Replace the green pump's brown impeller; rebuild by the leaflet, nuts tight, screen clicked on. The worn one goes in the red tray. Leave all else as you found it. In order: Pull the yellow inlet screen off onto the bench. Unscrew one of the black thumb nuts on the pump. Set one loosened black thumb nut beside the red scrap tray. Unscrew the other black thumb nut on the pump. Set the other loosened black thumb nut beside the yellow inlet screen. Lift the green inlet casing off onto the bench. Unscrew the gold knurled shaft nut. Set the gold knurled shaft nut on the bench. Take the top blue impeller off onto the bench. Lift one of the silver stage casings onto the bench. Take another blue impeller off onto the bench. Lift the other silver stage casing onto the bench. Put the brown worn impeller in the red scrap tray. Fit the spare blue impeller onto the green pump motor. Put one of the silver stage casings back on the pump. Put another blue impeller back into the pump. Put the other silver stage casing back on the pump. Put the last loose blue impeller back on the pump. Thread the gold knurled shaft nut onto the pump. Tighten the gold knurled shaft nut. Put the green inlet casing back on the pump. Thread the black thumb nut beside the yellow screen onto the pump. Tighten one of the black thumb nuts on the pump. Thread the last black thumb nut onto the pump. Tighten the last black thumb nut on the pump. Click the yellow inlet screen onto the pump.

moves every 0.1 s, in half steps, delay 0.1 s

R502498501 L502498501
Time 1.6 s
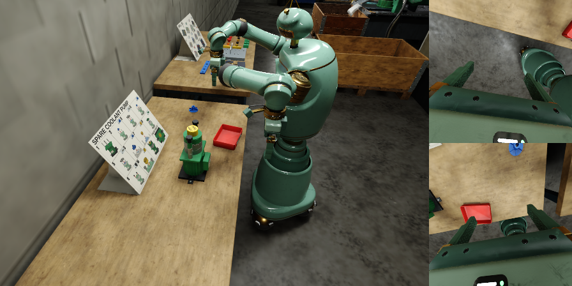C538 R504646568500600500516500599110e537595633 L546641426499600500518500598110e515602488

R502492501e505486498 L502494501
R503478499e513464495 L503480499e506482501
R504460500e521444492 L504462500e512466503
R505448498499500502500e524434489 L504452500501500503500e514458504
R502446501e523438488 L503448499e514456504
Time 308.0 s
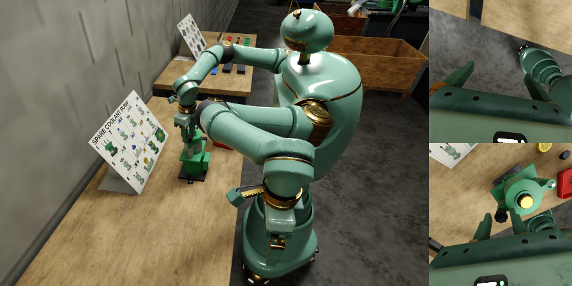C538 R476654452500600500536500593039e510589516 L528623328499600500512500599110e498587391

R502498501502406501500
R502498501502432501461
R500498500500464500500
R500500500
hold
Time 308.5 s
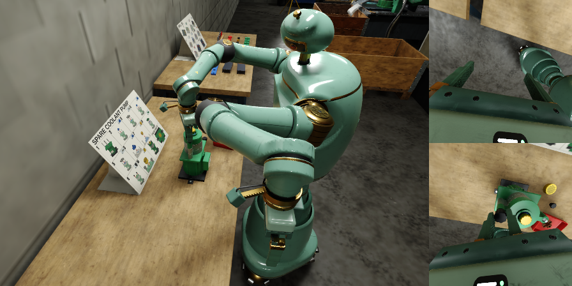C538 R476654452500600500473500596026e510588515 L528623328499600500512500599110e498587391

R500500500500506500500
R500500500500536500500e497510501
R500500500500572500500
R500500500500598500500
R500500500498612499500
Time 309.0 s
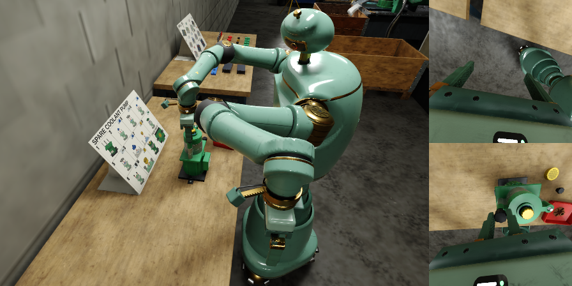C538 R476654452500600500510500600025e510589515 L528623329499600500512500599110e498587391

R500500500498616499500
R501500498498618499500
R501500498498618499500
R501500498498618499500
R499500497497618501500
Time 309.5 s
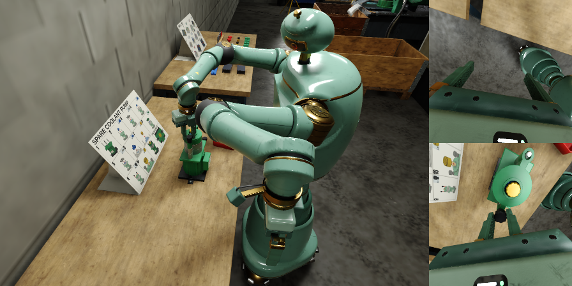C538 R476654452500600500593500536025e509590516 L528623329499600500512500599110e498587391

R499500497497618501500e495516502
R499500497497618501500
R499500497497618501500
R497500497497618501500
R497500497499618502500
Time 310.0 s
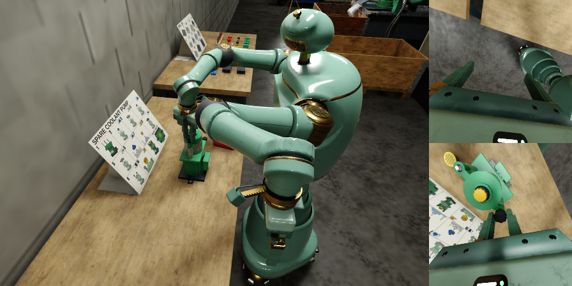C538 R476654452500600501573500431025e509593516 L528623329499600500512500599110e498587391

R496500498499618502500
R496500498499618502500
R496500498499618502500
R496500498499618502500e497520501
R496500498499620502500
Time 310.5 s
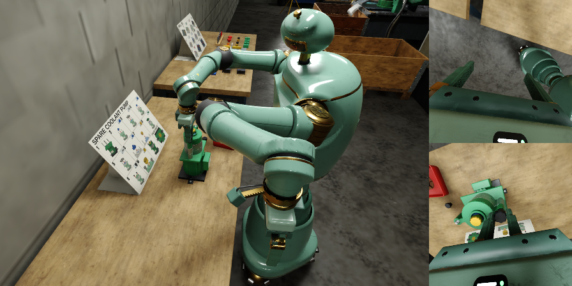C538 R476654452501600500470501405025e508596516 L528623329499600500512500599110e498587391

R496500498499618502500
R497500501499618502500
R497500501499618502500
R497500501499618502500
R498502499499618502500
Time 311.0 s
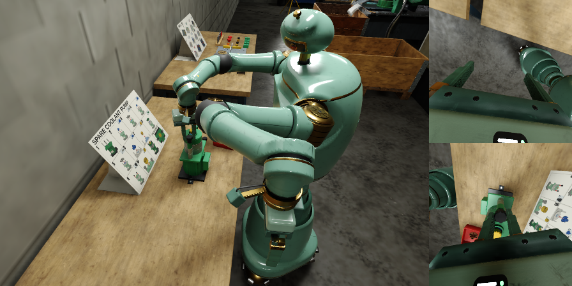C538 R476654452501600500401501486025e508600517 L528623328499600500512500599110e498587391

R498502499499618502500e499526497
R500502500500614500500
R500502500500594500500
R500502500500568500500
R500502500500536500500e501514498
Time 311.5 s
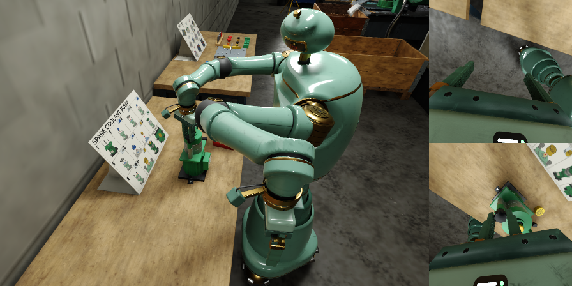C538 R476654452501600500434501575025e508606516 L528623329499600500512500599110e498587391

R500502500500512500500
hold
hold
R500502500502498501513
hold
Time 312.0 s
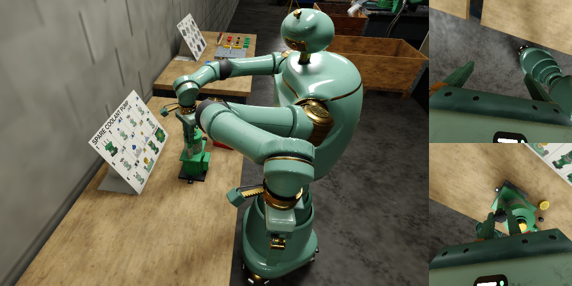C538 R476654452501600500442501582025e508607516 L528623329499600500512500599110e498587391

hold
R502500501500500500500
R502498501500484500500
R502498501500454500500
R502498501500424500500
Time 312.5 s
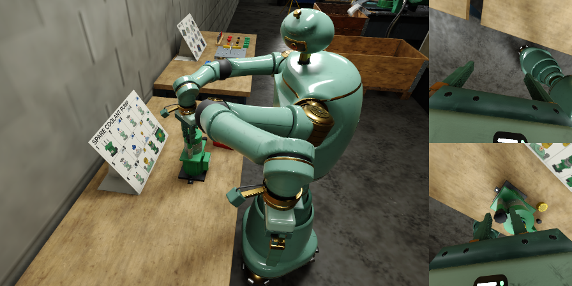C538 R476654452500600500434500575038e508607516 L528623329499600500512500599110e498587391

R500498500500400500500
R500498500500386500500
R502498501500384500500
R502498501500382500500
R500498500500382500500
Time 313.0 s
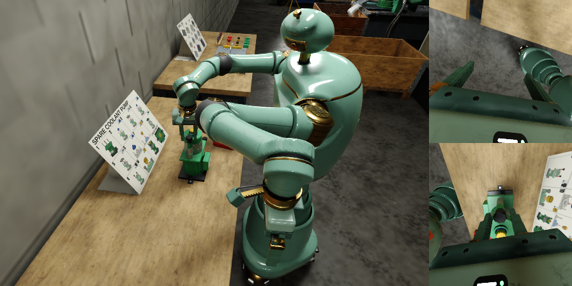C538 R476654452500600500401500487038e508602517 L528623328499600500512500599110e498587391

R500500500500382500500
R502498501500382500500e500490500
R502498501500382500500
R500498500500382500500
R500498500499396502500
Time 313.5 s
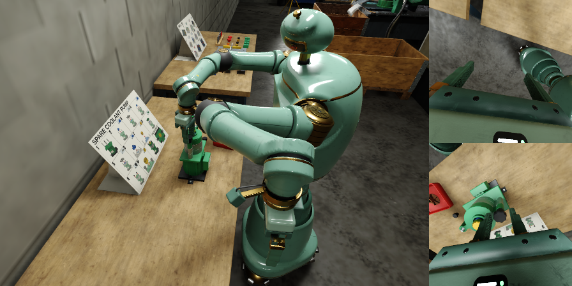C538 R476654452500600500469500405038e508598517 L527623328499600500512500599110e498587391

R502500501499420502500
R502498501500450500462
R500498500500478500500
hold
hold
